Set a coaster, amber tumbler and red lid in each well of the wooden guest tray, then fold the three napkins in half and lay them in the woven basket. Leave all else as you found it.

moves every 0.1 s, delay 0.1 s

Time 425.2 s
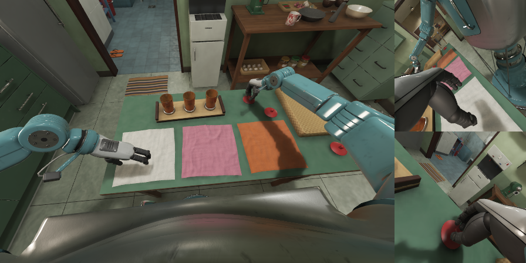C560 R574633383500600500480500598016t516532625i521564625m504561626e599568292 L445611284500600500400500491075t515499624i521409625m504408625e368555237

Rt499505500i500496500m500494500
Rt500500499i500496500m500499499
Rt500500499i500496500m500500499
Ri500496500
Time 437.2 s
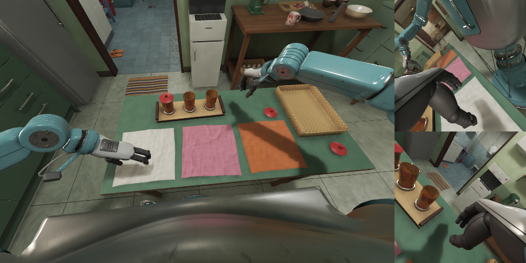C560 R557604360500600500474500596029t515525624i522569625m504569625e615548288 L445611284500600500400500491075t515499624i521409625m504409625e368555237

R541514500500506500500
R541514500500505500500
R540514500500504500500
R540514500500504500500
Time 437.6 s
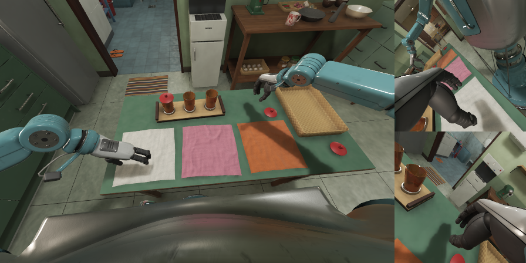C560 R574610360500600500481500598029t515525624i522569625m504569625e621549280 L445611284500600500400500491075t515499624i521409625m504409625e368555237

R537513500500503500500e508496489
R535512500500503500500
R531512500
R527514500
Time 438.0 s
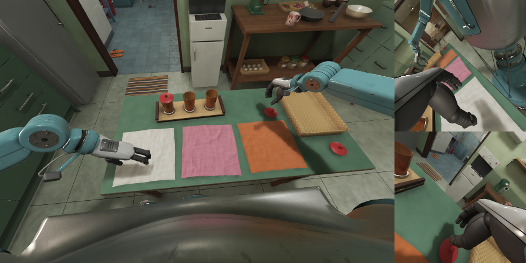C560 R590616360500600500486500599029t515525624i522569625m504569625e625547274 L445611284500600500400500491075t515499624i521409625m504408625e368555237

R522515500500501499500
R516517500
R509517500
R504516500
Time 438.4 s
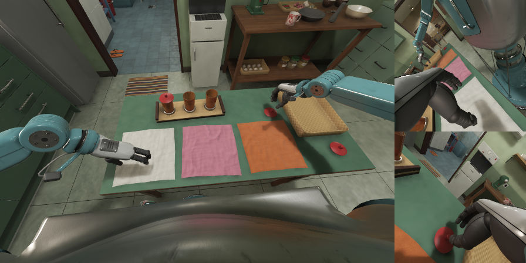C560 R598622360501600500487500599029t515525624i522569625m504569625e626549273 L445611284500600500400500491075t515499624i521409625m504409625e368555237

R502514500
R501511500
R501508500
R500505500
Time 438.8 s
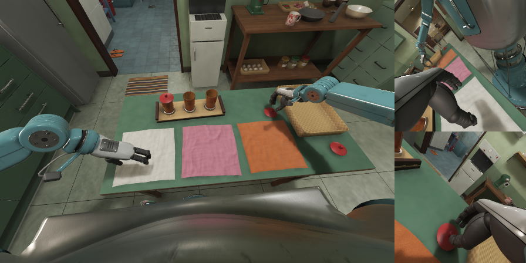C560 R599627360501600500487500599029t515525624i522569625m504569625e625551273 L445611284500600500400500491075t515499624i521409625m504409625e368555237

R499503500
hold
R500500500
hold
R500500500
R500505500
